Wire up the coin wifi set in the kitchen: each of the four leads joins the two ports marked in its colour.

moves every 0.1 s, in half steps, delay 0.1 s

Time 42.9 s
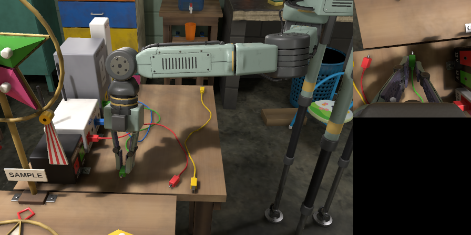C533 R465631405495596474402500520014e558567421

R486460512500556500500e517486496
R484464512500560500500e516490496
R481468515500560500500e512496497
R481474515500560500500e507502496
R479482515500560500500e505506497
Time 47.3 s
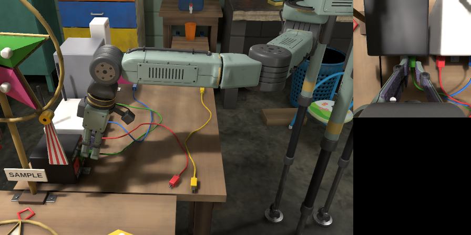C533 R443630416472596501505500600014e550576424

hold
hold
hold
hold
R506476501500494500500
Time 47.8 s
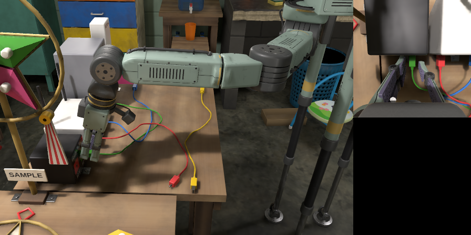C533 R443630416472596501505500600029e550576424

R516454500500486500500
R534444496500476500500
R549456490500470500497
R562470485500462500497e556466478
R572480482501456498500e565466480
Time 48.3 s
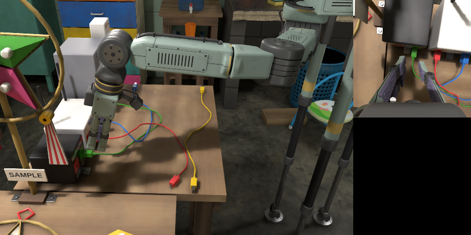C533 R450620415472596497489500599029e557571421

R579490479501452498500e569470481
R585496477502452500500e573478480
R585502477502452500500e572480484
R587508477502452500500
R585514475500452498500
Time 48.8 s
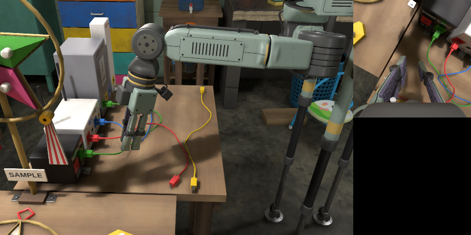C533 R470618410476596486450500586026e575564416

R583518476500452498500
R577524479501456498500e555490497
R573530480502462500500e553494497
R561540481502472500500e547502497
R550546486500480500500e536512495
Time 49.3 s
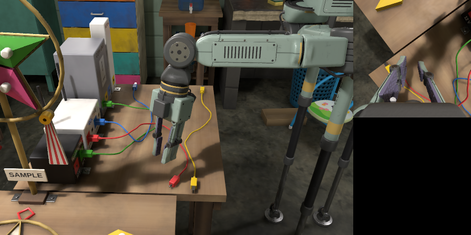C533 R491623404484596478420500560026e592561414

R529534491500488498500
R510512498
hold
hold
R500530500
